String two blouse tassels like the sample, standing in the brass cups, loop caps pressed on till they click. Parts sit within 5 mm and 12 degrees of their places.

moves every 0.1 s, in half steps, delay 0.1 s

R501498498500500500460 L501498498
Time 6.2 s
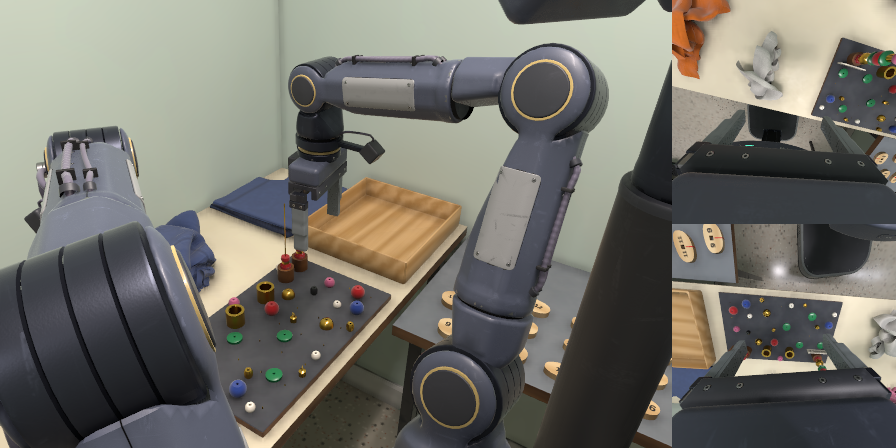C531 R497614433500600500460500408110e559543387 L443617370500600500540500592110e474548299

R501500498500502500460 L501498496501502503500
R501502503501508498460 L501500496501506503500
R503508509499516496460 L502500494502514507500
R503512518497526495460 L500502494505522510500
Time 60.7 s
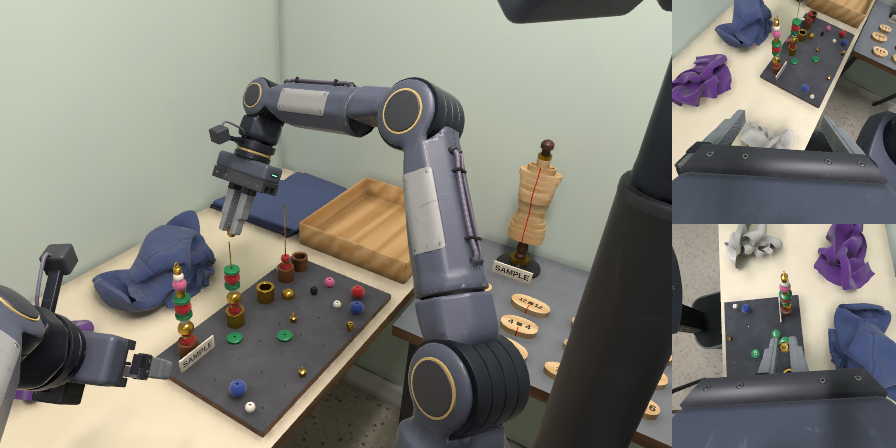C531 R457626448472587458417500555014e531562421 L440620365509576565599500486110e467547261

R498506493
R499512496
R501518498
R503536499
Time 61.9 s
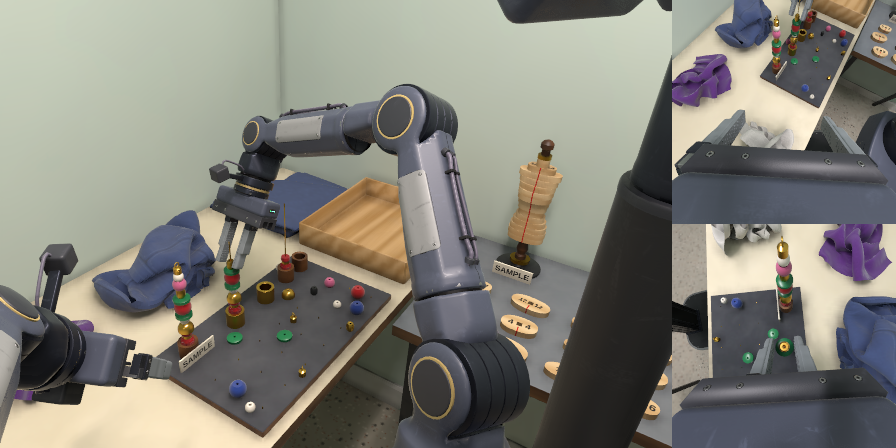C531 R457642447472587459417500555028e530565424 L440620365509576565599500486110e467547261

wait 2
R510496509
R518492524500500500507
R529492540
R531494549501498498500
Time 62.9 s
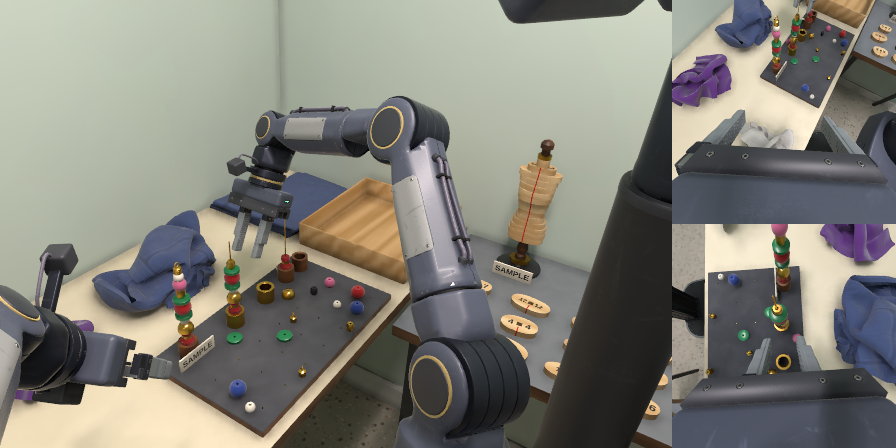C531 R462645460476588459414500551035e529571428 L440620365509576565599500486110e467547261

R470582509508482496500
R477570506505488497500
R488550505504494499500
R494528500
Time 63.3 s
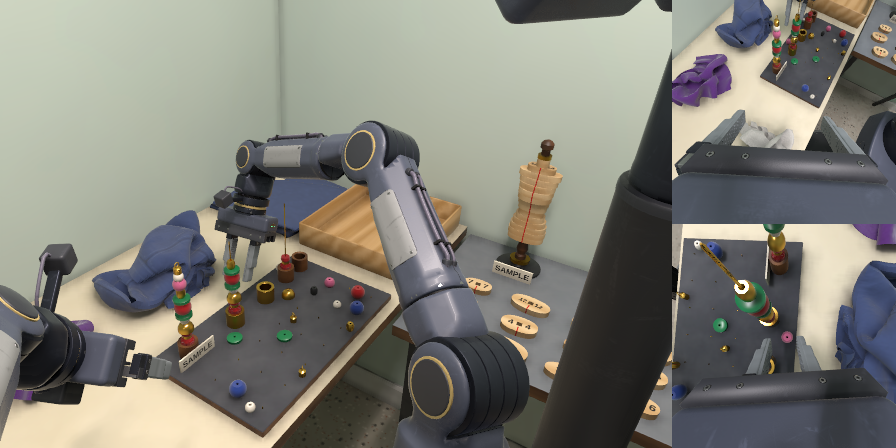C531 R456662463483590461409500541035e519583434 L440620365509576565599500486110e467547261

R498512499
R501502498
R501498498
hold
hold
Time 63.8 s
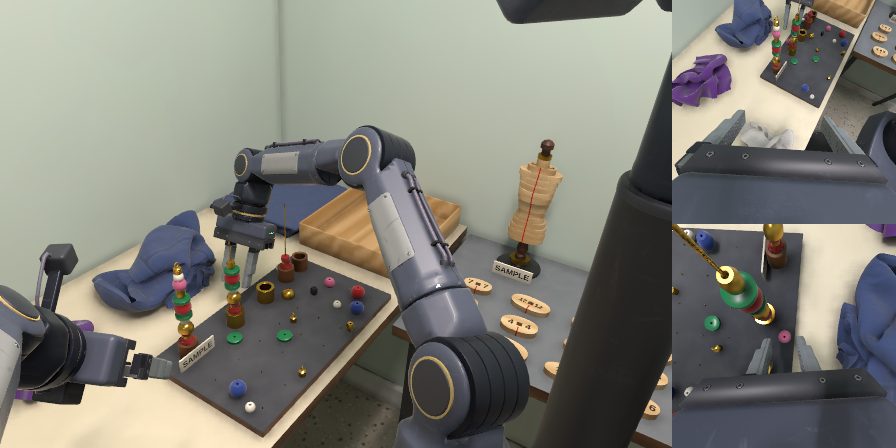C531 R456664463483591461409500540035e519584434 L440620365509576565599500486110e467547261

hold
R499512491
R496530486
R495542482
R493542483500498500481
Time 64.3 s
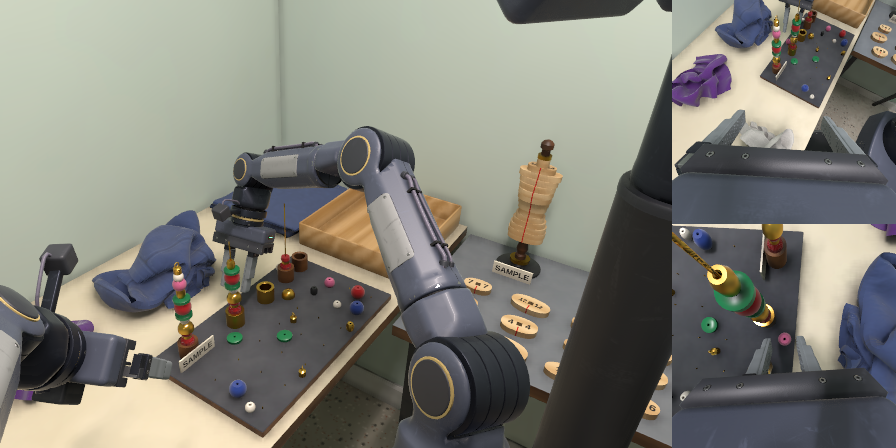C531 R455668461483591461409500540035e518585435 L440620365509576565599500486110e467547261

R496528486
R499514491
R501504496
hold
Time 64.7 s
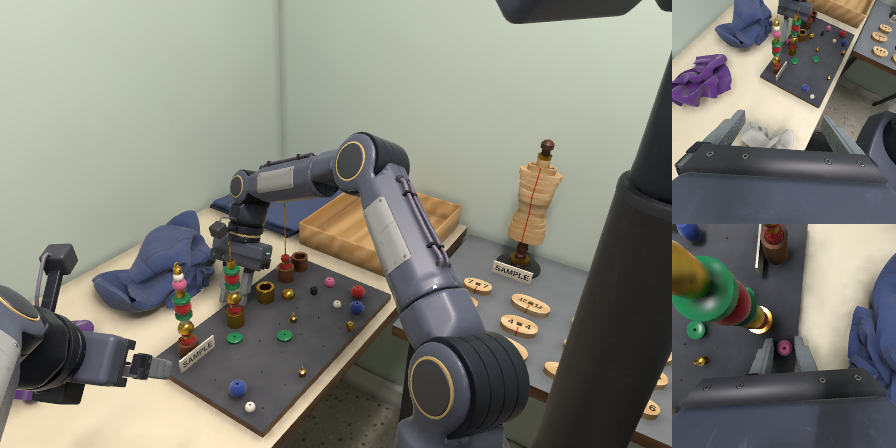C531 R454674459483591461408500540021e517587435 L440620365509576565599500486110e467547261

hold
hold
R501500498500500500495
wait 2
R503488499
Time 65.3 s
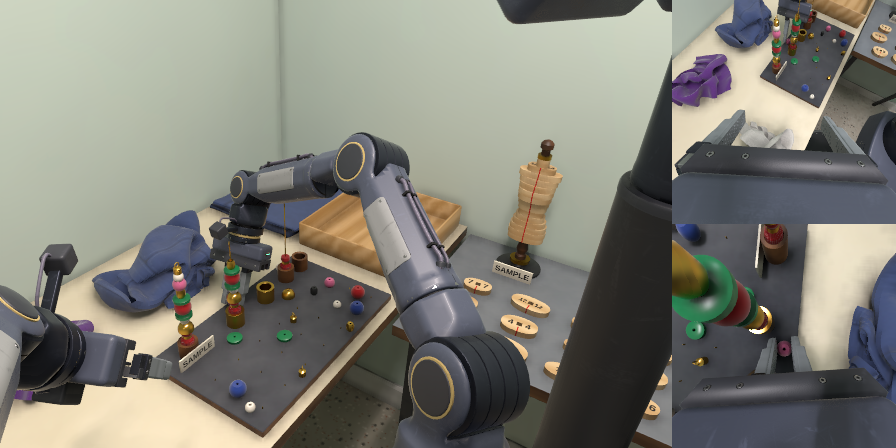C531 R454674459483591461408500540020e517587435 L440620365509576565599500486110e467547261

R503472499
R504444499
R508420500
R515404500
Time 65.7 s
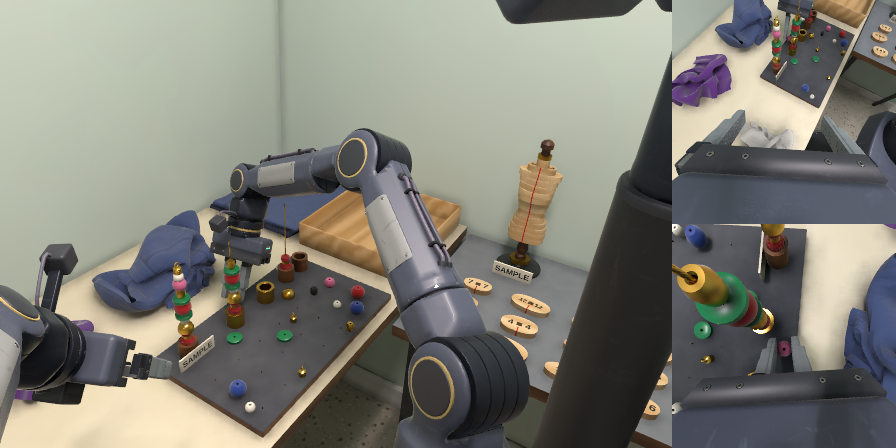C531 R454669459483591461408500540020e518584434 L440620365509576565599500486110e467547261

R520398498
R518396491e525458479
R514398481501500498500e524458476
R510406476
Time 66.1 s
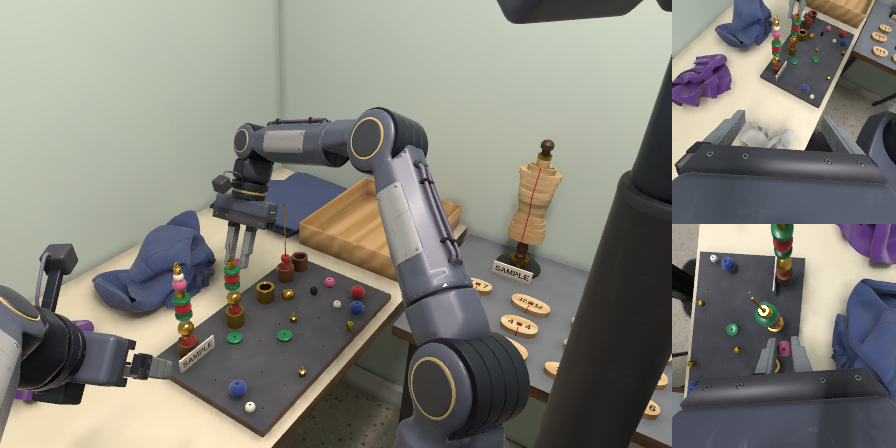C531 R458645458483591461408500540020e524572428 L440620365509576565599500486110e467547261

R506420473500500500500
R504436474
R503448476
R500464481
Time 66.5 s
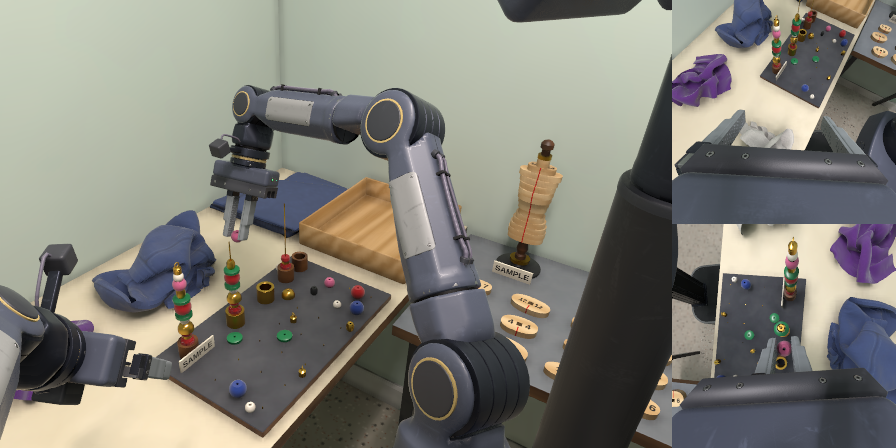C531 R459629454483591462408500540020e527565423 L440620365509576565599500486110e467547261

R499478489
R500490494
hold
hold
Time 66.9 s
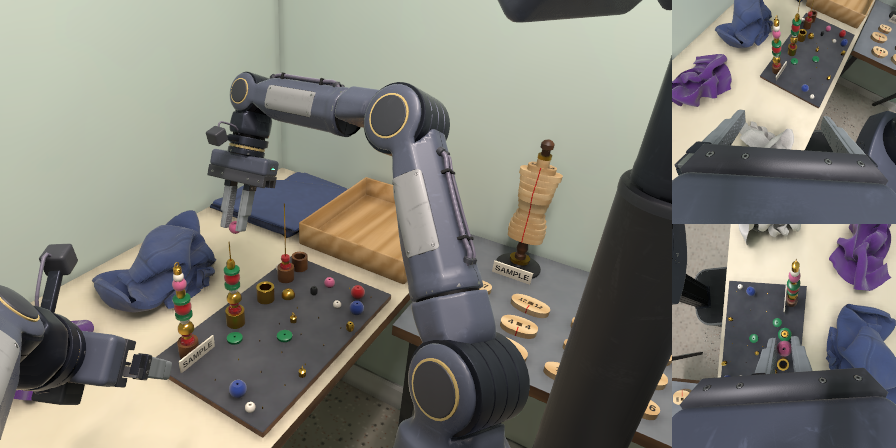C531 R459625452483591462408500540020e527564422 L440620365509576565599500486110e467547261

hold
hold
R496498486
R493500477
R491500474
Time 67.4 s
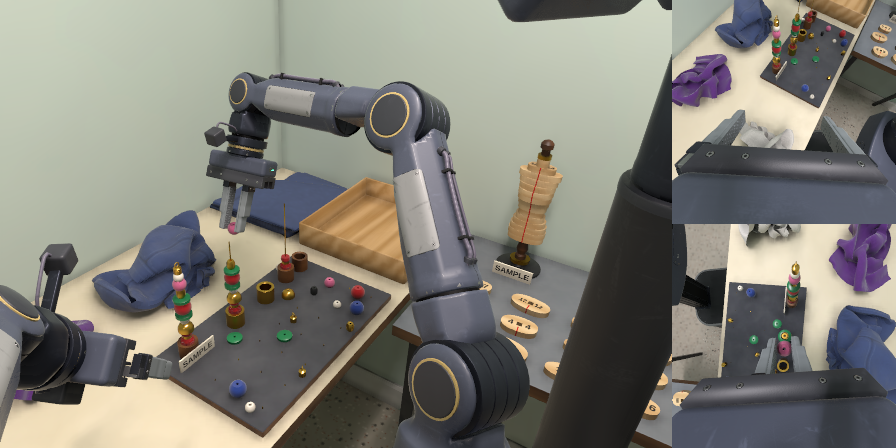C531 R458626450483591462408500540020e527564422 L440620365509576565599500486110e467547261

R493500481
R496502486
R499506491
R501516496
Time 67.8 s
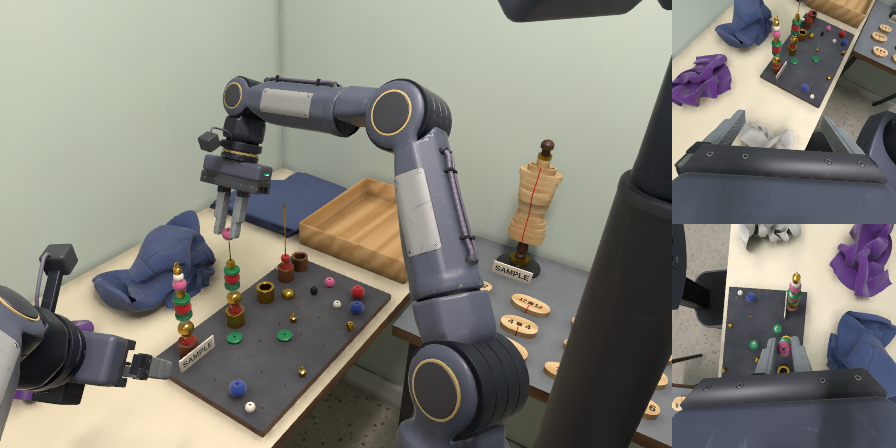C531 R457627447483591462408500540020e527562421 L440620365509576565599500486110e467547261

R503528499
R503542499
R501548498500500500515
R501536498
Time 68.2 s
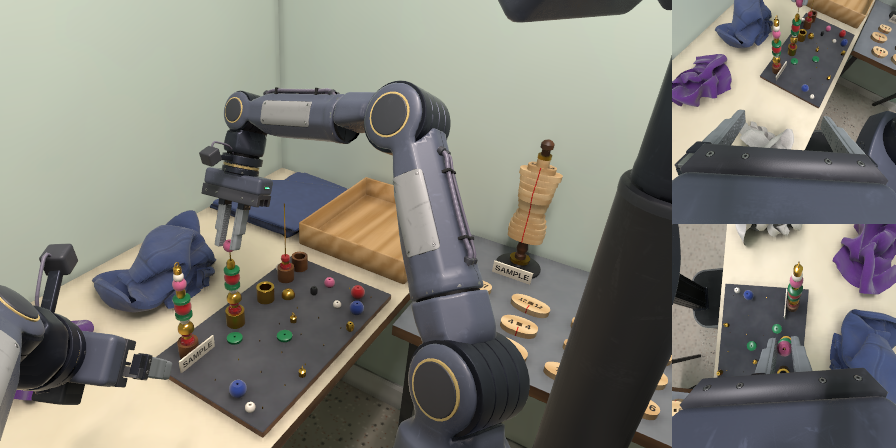C531 R457635447483591461408500540020e527564422 L440620365509576565599500486110e467547261

R501518498
hold
hold
hold
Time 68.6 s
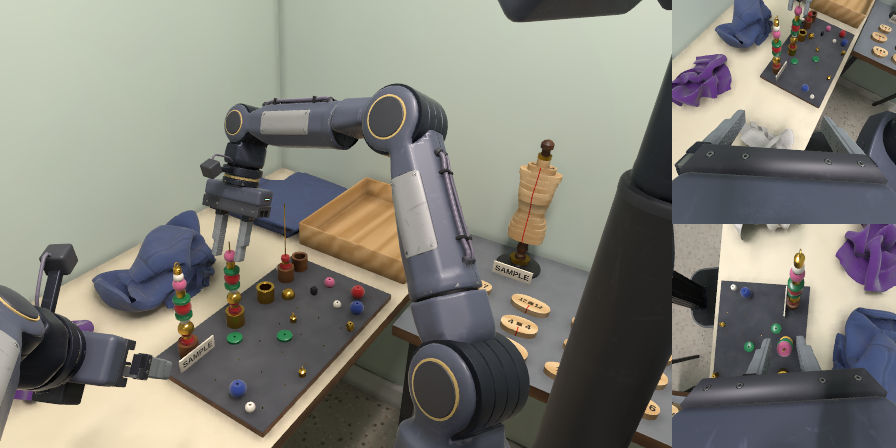C531 R457637447483591461408500540035e526565423 L440620365509576565599500486110e467547261

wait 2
R507496511
R514492523500500500494
R522490538
R526490544
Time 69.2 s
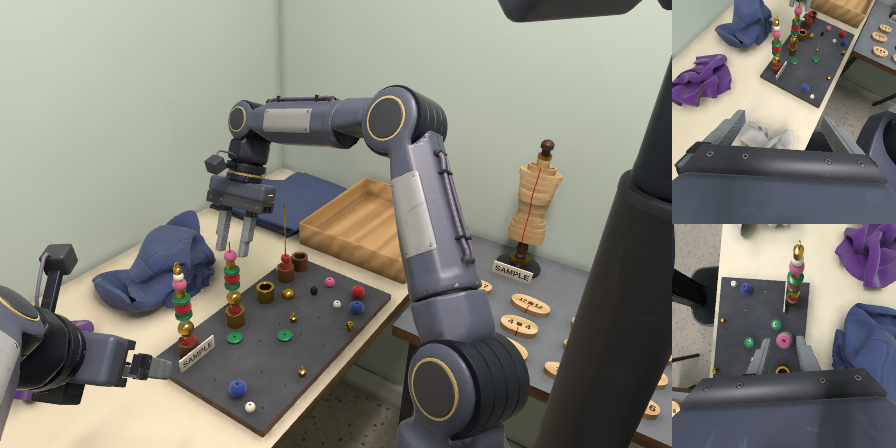C531 R458637450483591461408500540033e527565423 L440620365509576565599500486110e467547261

R533498529500498500500
R542510505500496500500
R551524470502494501500
R558534442502492501500
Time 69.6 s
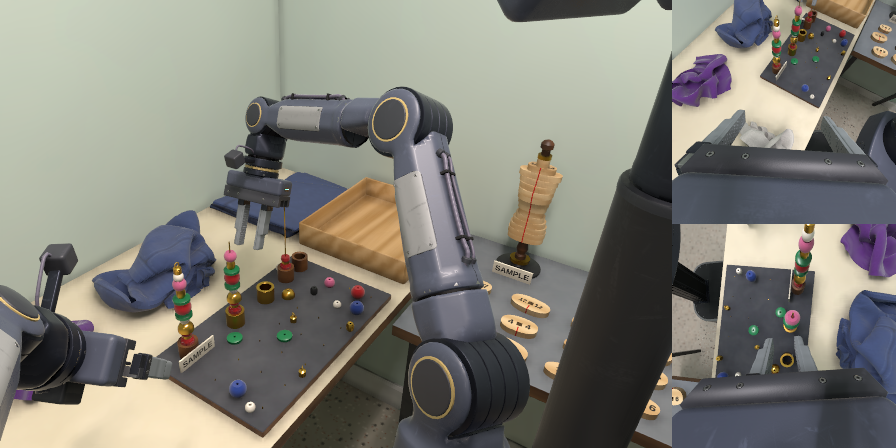C531 R466638455484591461408500538029e529566425 L440620365509576565599500486110e467547261

R550538419500492500500e544466472
R537542409498492499500
R525544399497490501500
R514542395496492501500
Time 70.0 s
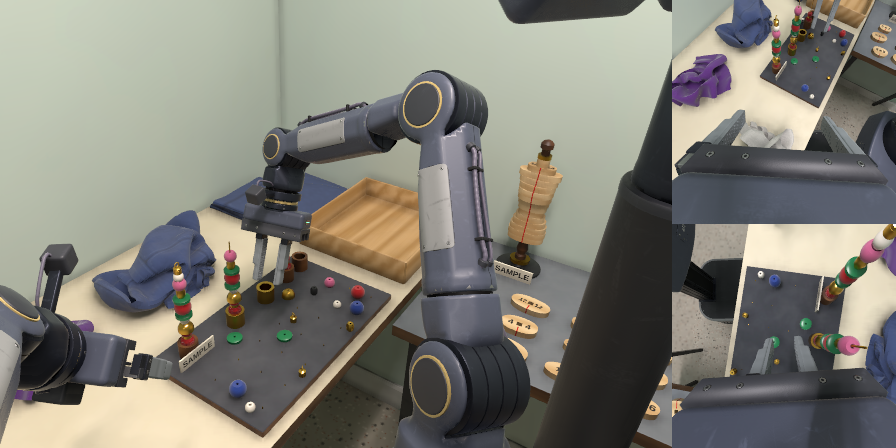C531 R476648435486590459405500532029e539558417 L440620365509576565599500486110e467547261

R503540394496492501500
R497542396498494499500
R493540401500494500500
R489540407502494501500
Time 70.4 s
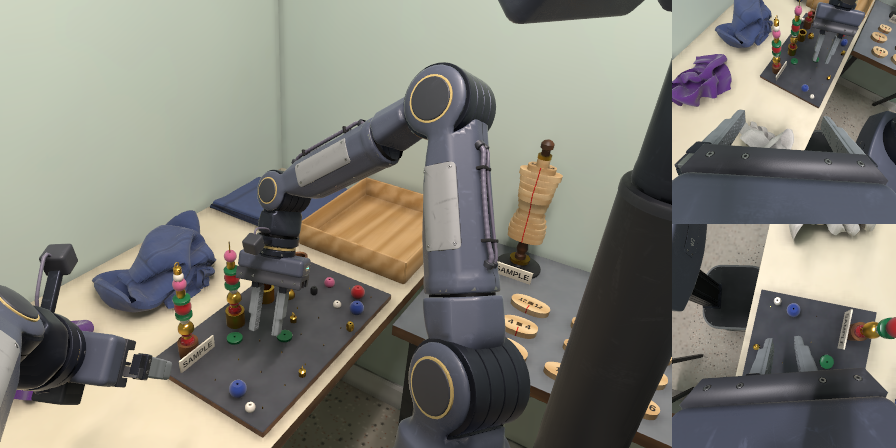C531 R475657414488590457404500527029e538555414 L440620365509576565599500486110e467547261

R487534421502494501500
R489530436503496499500
R492520458503498499500
R496512474
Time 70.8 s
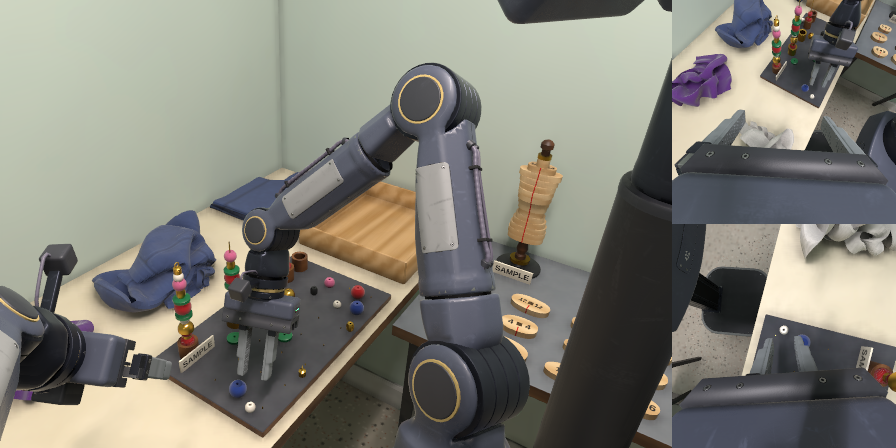C531 R473664401490590459403500524029e535556414 L440620365509576565599500486110e467547261

hold
hold
hold
hold
hold
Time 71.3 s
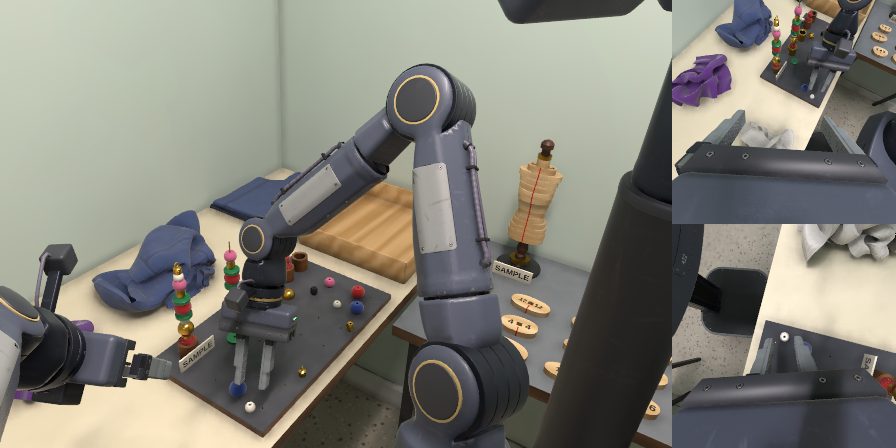C531 R473665399490591459403500524029e533556414 L440620365509576565599500486110e467547261

R500514492
R498530485
R497542482e478524523
R497542482502500501481
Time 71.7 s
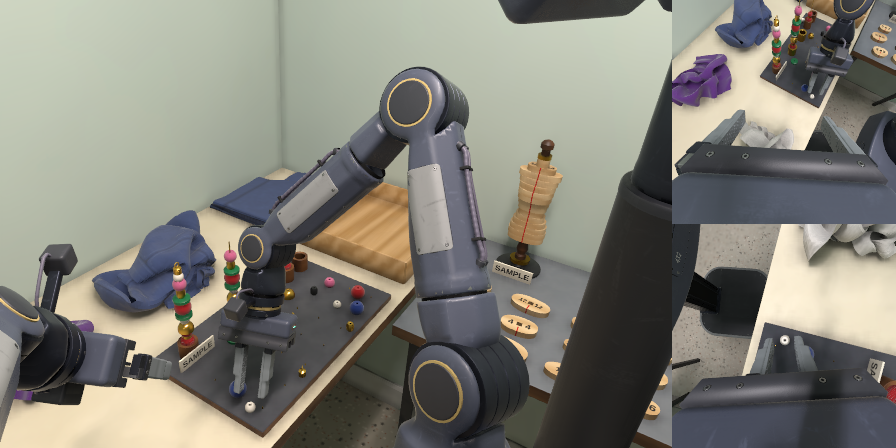C531 R472669397490591459403500524029e531557416 L440620365509576565599500486110e467547261

R498530487
R500514492
R501504498
hold
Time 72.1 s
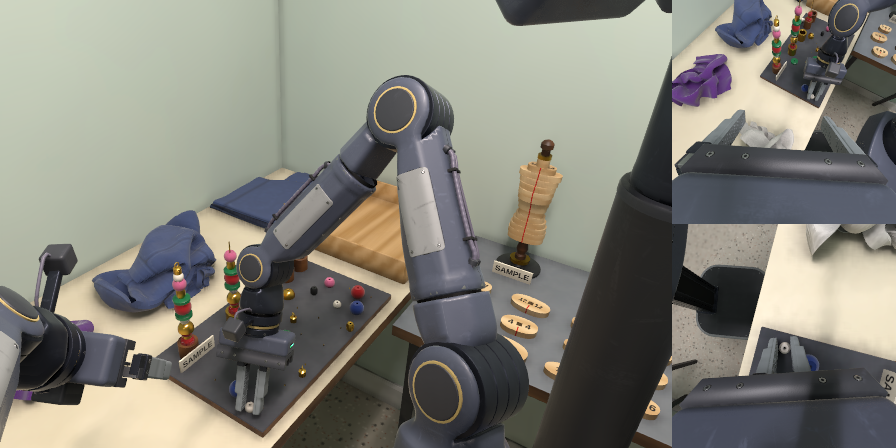C531 R472675395490591459403500524015e528561419 L440620365509576565599500486110e467547261

hold
hold
R501500498500500500495
R501500498500500500504
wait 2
R501488498
R499470502
R498446514500506500500
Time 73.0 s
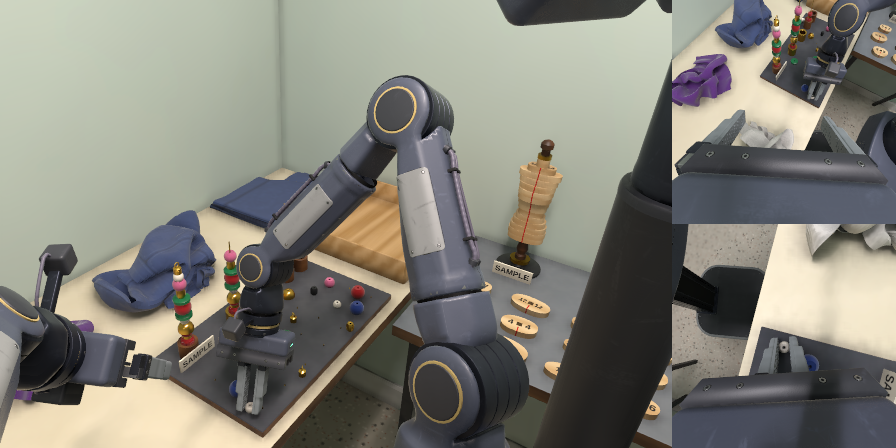C531 R472674395490591459403500524015e528561418 L440620365509576565599500486110e467548261

R494428532500512500500
R490420553502520501500
R485418569502526501500
R485422577500530500500
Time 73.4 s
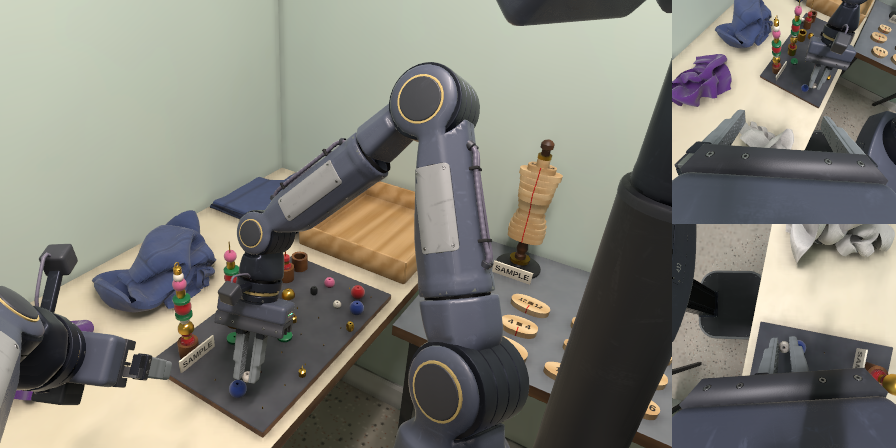C531 R470660402487591461405500532015e535555412 L440620365509576565599500486110e467548261

R488426580500530500500
R492428586500532500500
R495428584498532499500
R494430586497532501500
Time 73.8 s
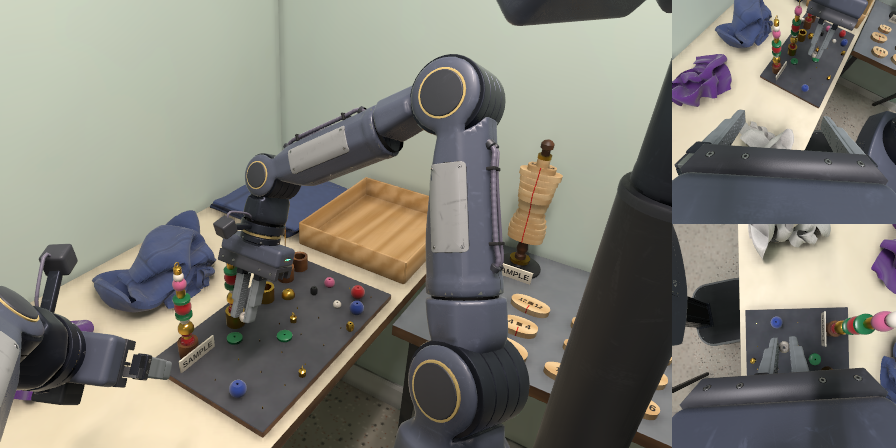C531 R467642421477591465416500555015e541551408 L440620365509576565599500486110e467548261

R492436586499532502500
R488446586499532502500
R484456579500528500500
R480470565500522500500
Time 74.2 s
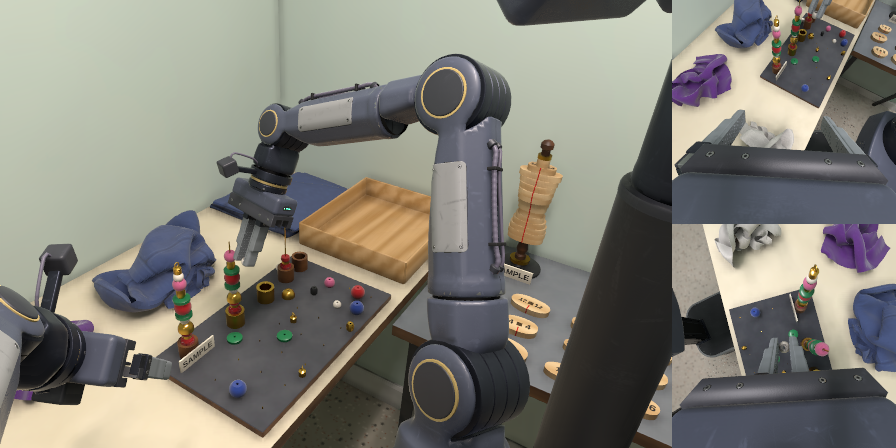C531 R465630440469590470431500573015e540552410 L440620365509576565599500486110e467548261

R480480550502516501500
R485490535502512501500
R490494520e493510515
R496496507500504500500
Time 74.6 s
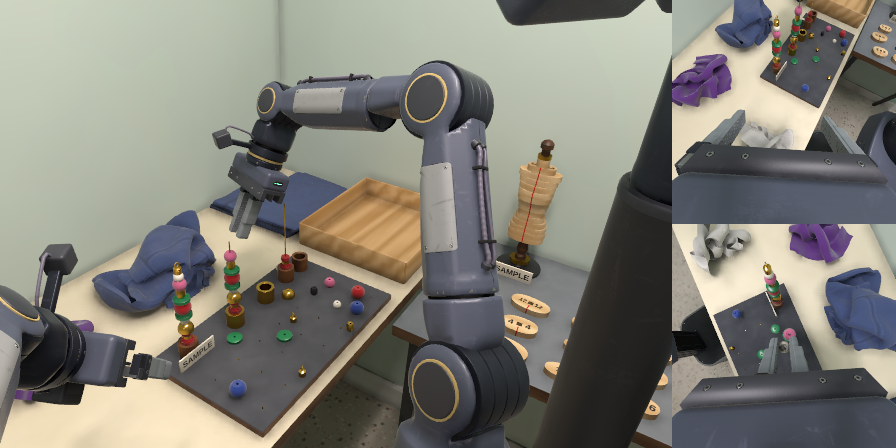C531 R461626450466590474439500580015e537554413 L440620365509576565599500486110e467547261

hold
hold
hold
hold
R490498491
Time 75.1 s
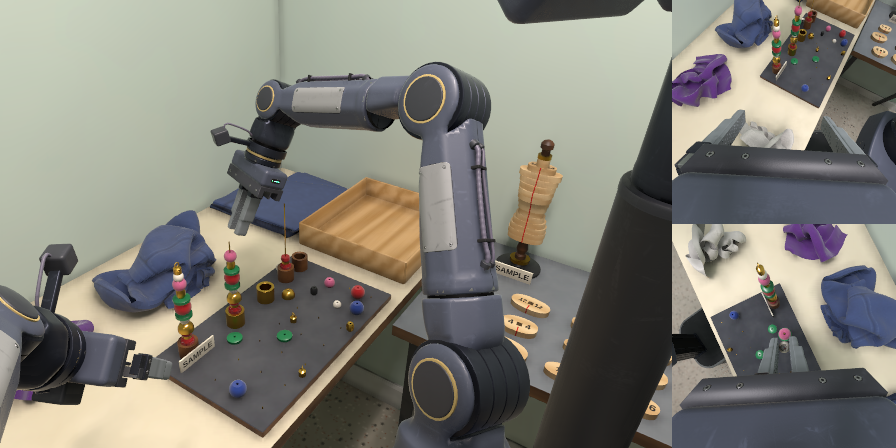C531 R461626451466590475441500581015e537555414 L440620365509576565599500486110e467547261

R482498484
R482500484
R485502487
R492504491
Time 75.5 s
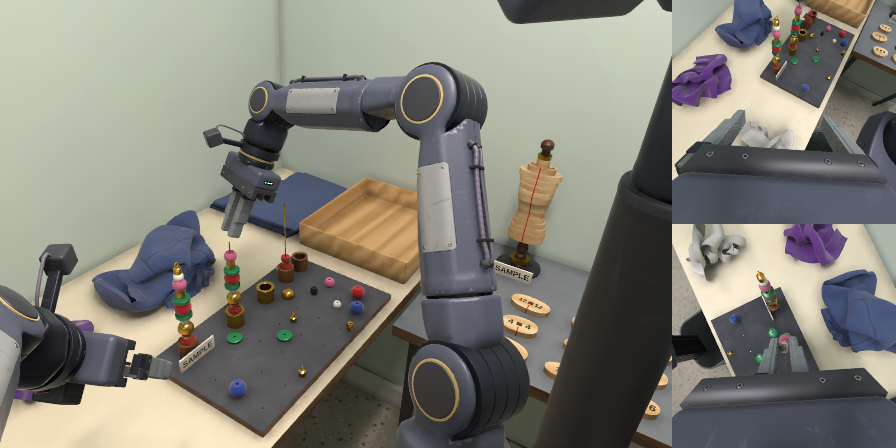C531 R458626449466591475441500581015e536555414 L440620365509576565599500486110e467547261

R496506492
R499510496
R501514498
R503520499
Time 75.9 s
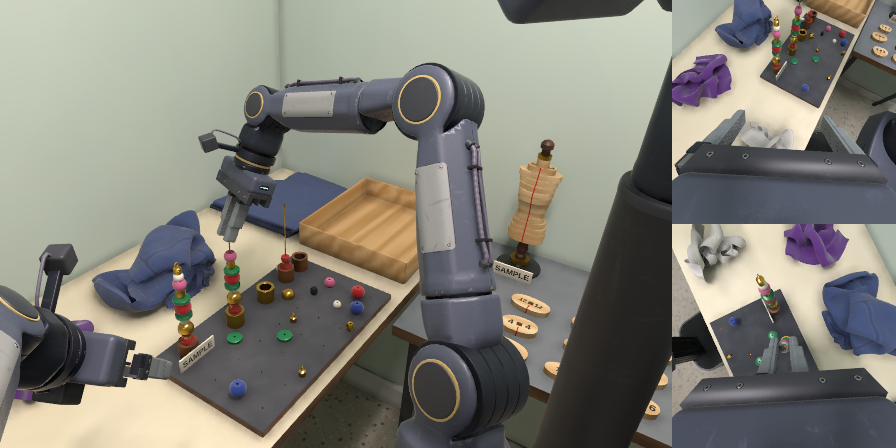C531 R456628448466590475441500581015e535555414 L440620365509576565599500486110e467547261

R503524499502500501514
R503520499
R501512498
hold
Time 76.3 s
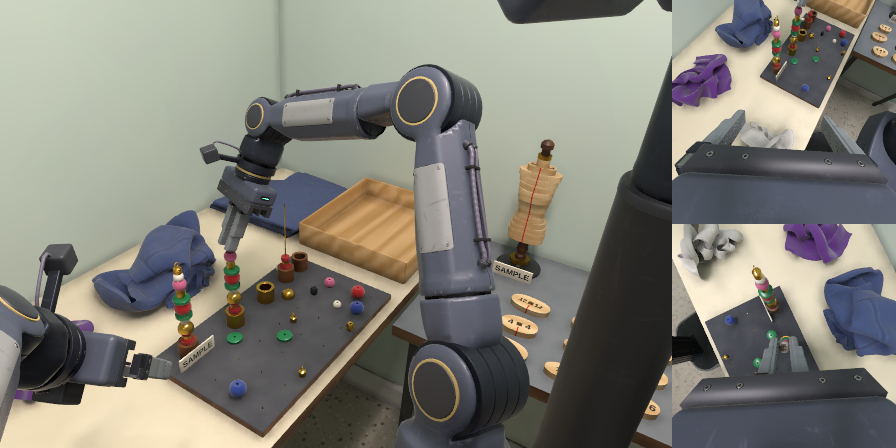C531 R456633448466591475441500580015e535556415 L440620365509576565599500486110e467547261

hold
R503498499
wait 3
R511496505
R523494513500500500493
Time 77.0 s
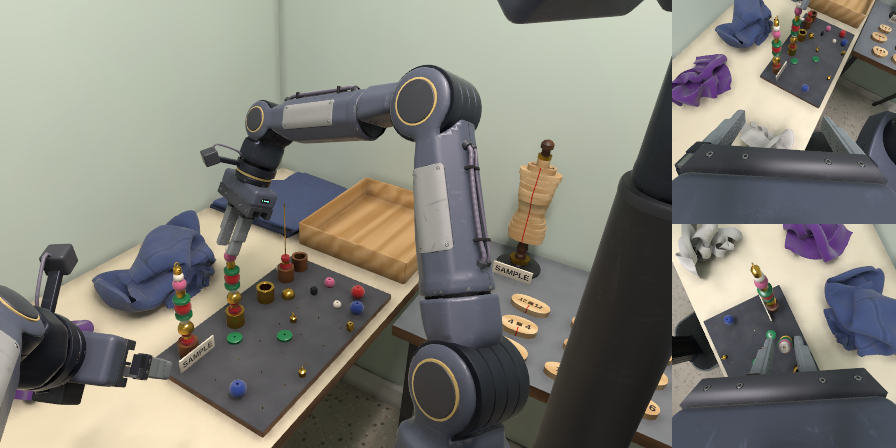C531 R456634448466591475441500581029e535556415 L440620365509576565599500486110e467547261

R538490524
R548490527501500498500
R554498515504504495500
R554510494505508491500
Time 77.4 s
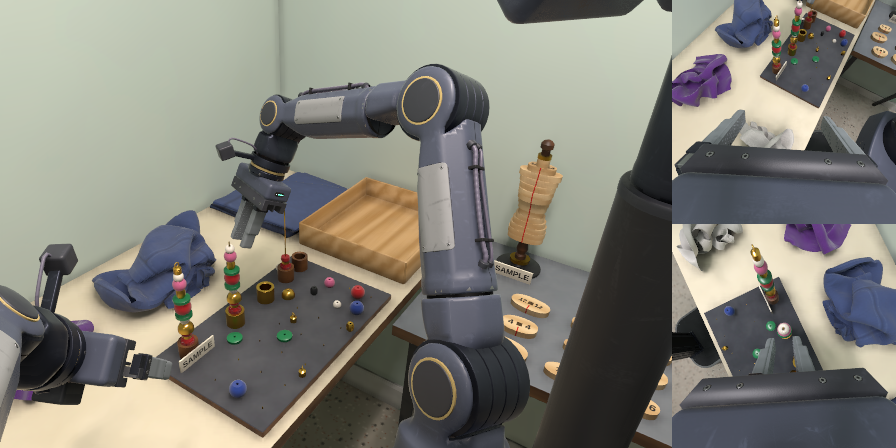C531 R465632453466591475441500581022e538555414 L440620365509576565599500486110e467547261

R557524465509512486500
R559538445512518483500
R558546428513520479500
R555550423513520477500
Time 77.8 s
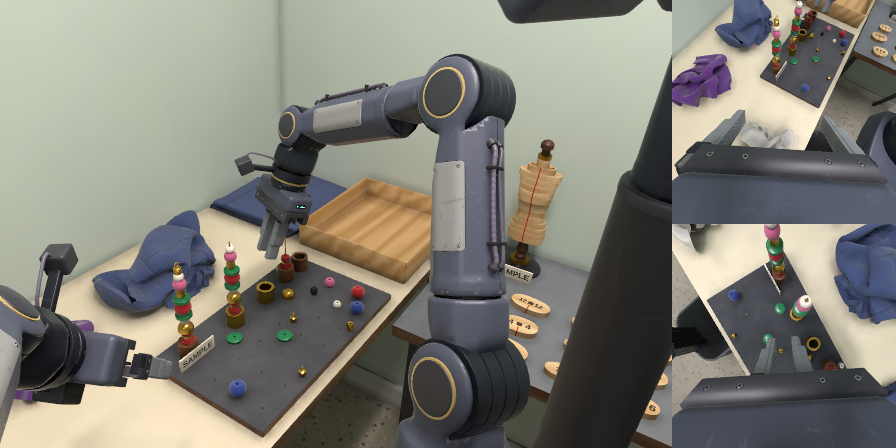C531 R475637447473595483448500586022e543550407 L440620365509576565599500486110e467547261

R554552420512520476500
R553554424512520476500
R552556428509518478500
R549558431506516481500
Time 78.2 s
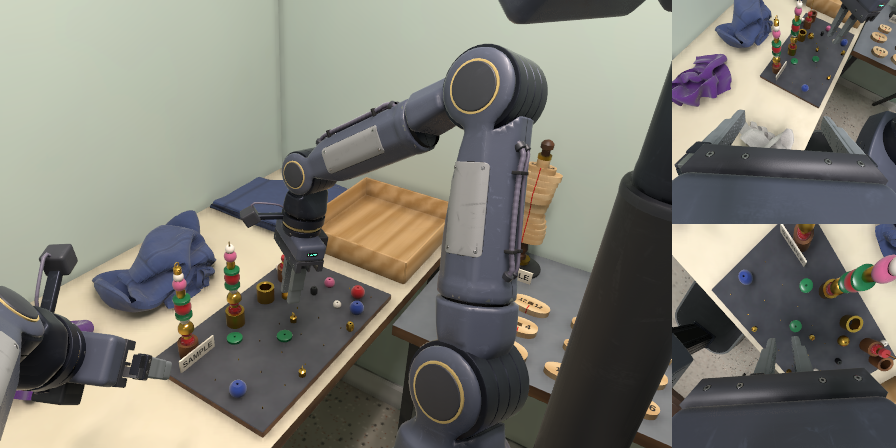C531 R487649431487599495461500592022e548546399 L440620365509576565599500486110e467547261

R541552443504512487500
R529540459503510490500
R519528472502506492500
R512516483
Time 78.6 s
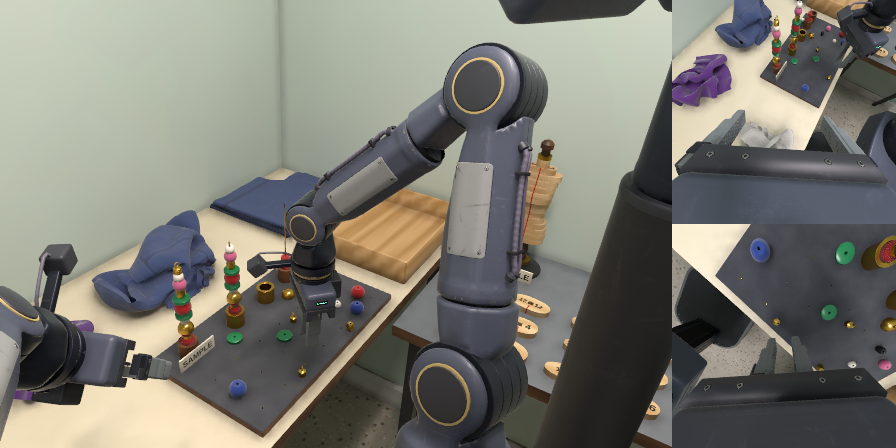C531 R495661419499600500471500596022e546546398 L440620365509576565599500486110e467547261

R507508490
hold
hold
hold
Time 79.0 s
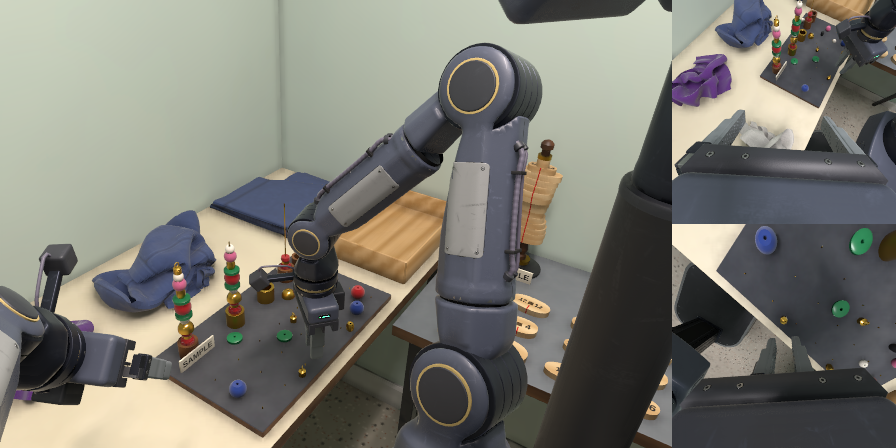C531 R496663417500600500471500596022e546546399 L440620365509576565599500486110e467547261

hold
R495514496
R489530495
R485542493e464520535
R483542495500500500478
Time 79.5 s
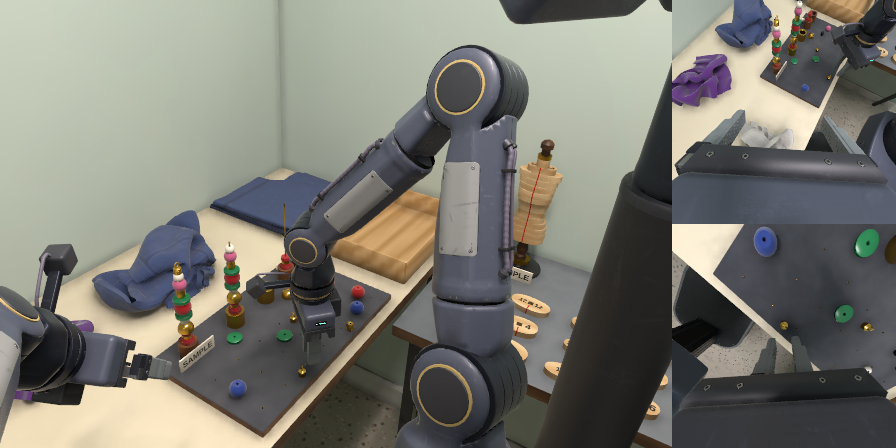C531 R495667416500600500471500596022e543547401 L440620365509576565599500486110e467547261

R489530495
R495514496
R501504498
hold
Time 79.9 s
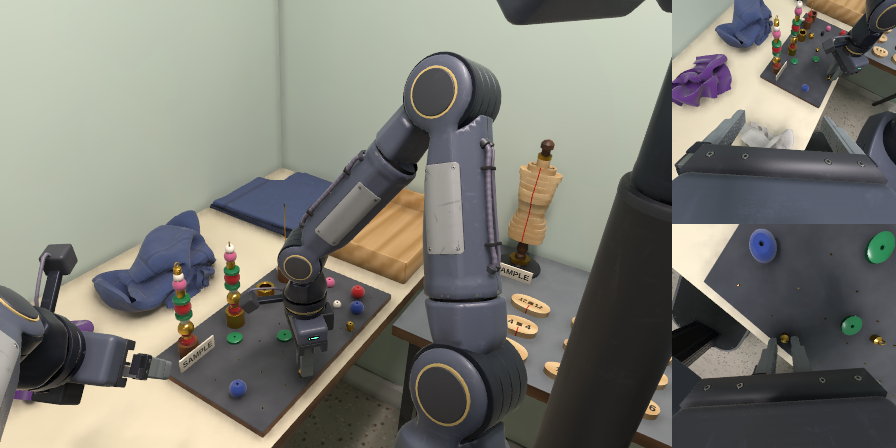C531 R493672416500600500471500596012e537550406 L440620365509576565599500486110e467547261

hold
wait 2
R501486498
R500468500
R490442512
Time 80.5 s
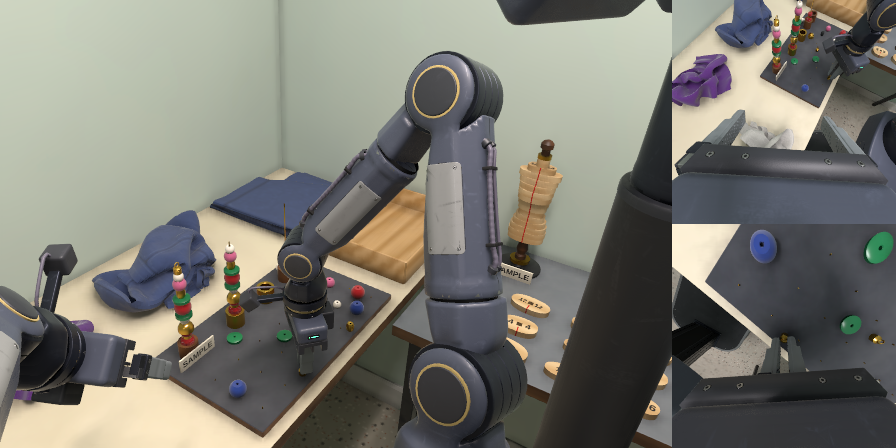C531 R493671416500600500471500596010e538550405 L440620365509576565599500486110e467547261

R478424525
R464416541
R454418553
R447420563
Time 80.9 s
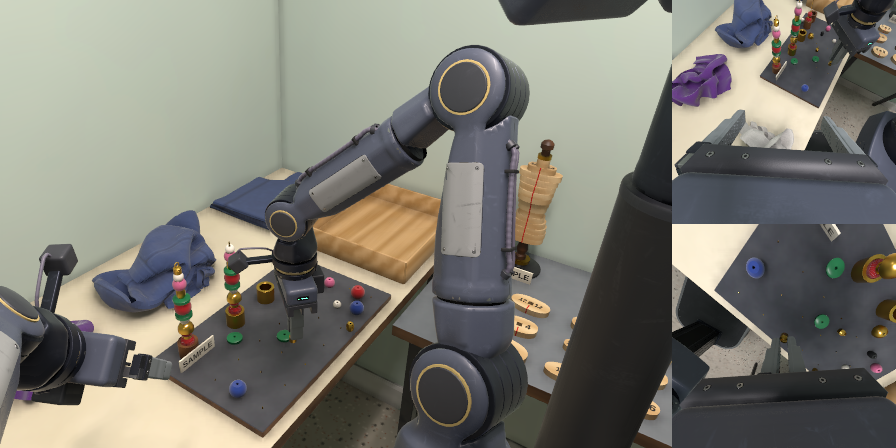C531 R485653424500600500471500596010e543547401 L440620365509576565599500486110e467547261

R447426563
R444426564
R445428563
R448430561
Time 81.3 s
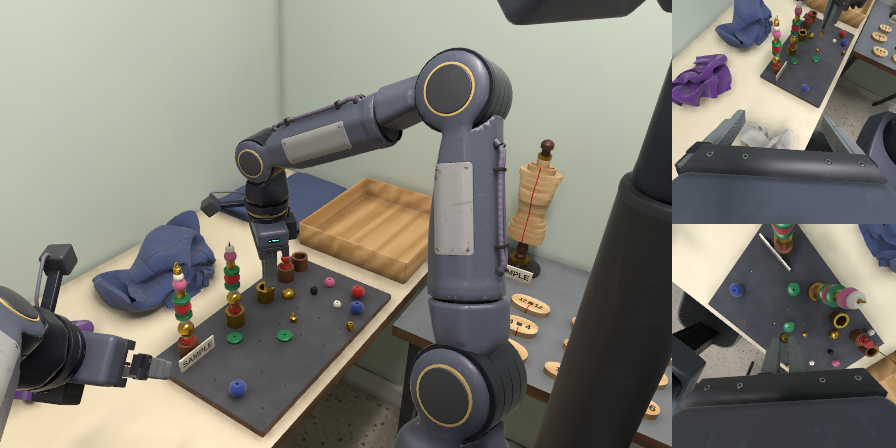C531 R475639436500600500471500596010e540548403 L440620365509576565599500486110e467547261

R456438555
R463448545
R471460533
R481472521
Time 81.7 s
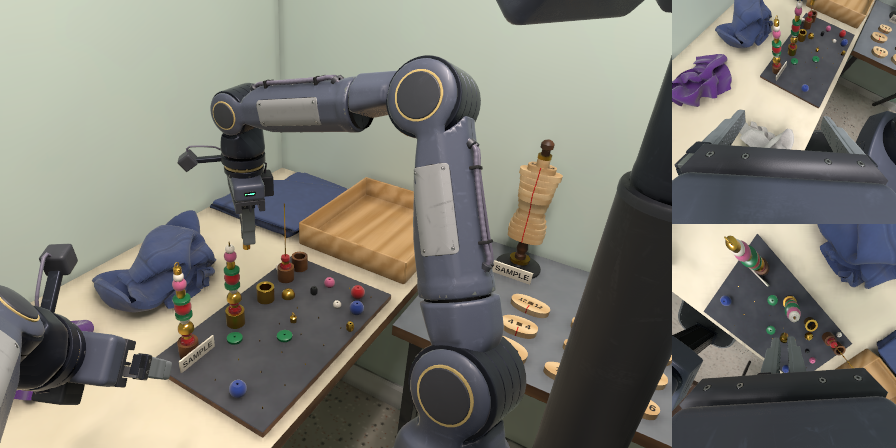C531 R466627447500600500471501596010e532552408 L440620365509576565599500486110e467547261

R490484514
R496492505
hold
hold
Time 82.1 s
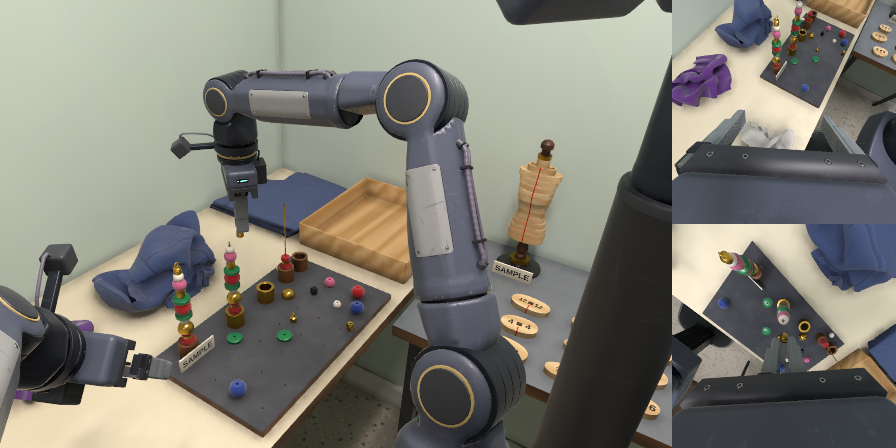C531 R463624450500600500471500596010e529553409 L440620365509576565599500486110e467547261

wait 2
R491500495
R480500492
R478500491
R483502493
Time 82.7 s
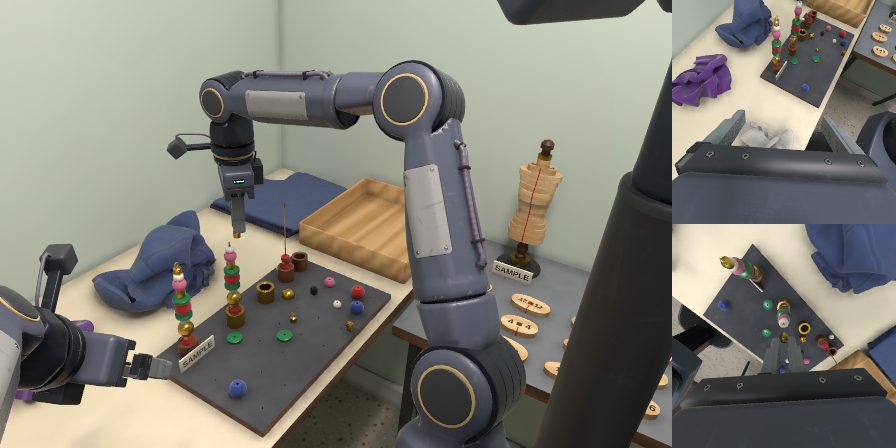C531 R461624450500600500471500596010e528554409 L440620365509576565599500486110e467547261

R491504495500502500500
R497506497
R499508497e500506508
R501512498
